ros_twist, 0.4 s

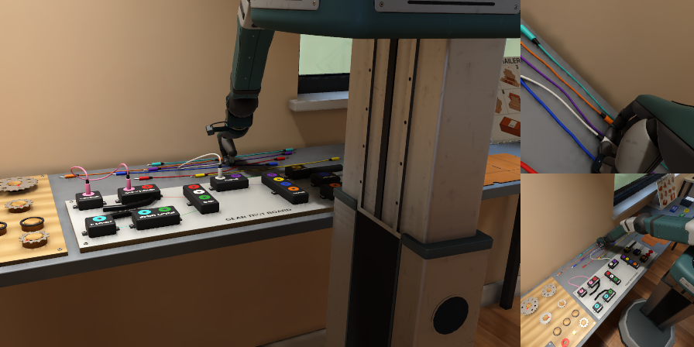R -15 -684 -2, -9 -7 -99, -2 -100 7, 0, tips 18 38 105, 19 56 107, 6 44 69. Base. Camera 401 660 426, -34 -89 -31, -94 35 2

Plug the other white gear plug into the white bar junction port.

twist: {linear: {x: 0.006, y: 0.007, z: 0.078}, angular: {x: -0.03, y: -0.03, z: -0.04}}
gripper: {position: 0.000}
thumb: {thumb_x: 0.001, thumb_y: 0.003, thumb_z: -0.001}
index: {index_x: 0.000, index_y: 0.000, index_z: 0.000}
middle: {middle_x: 0.000, middle_y: 0.000, middle_z: -0.008}
cmd_vel: {linear: {x: 0.000, y: 0.000}, angular: {z: 0.000}}
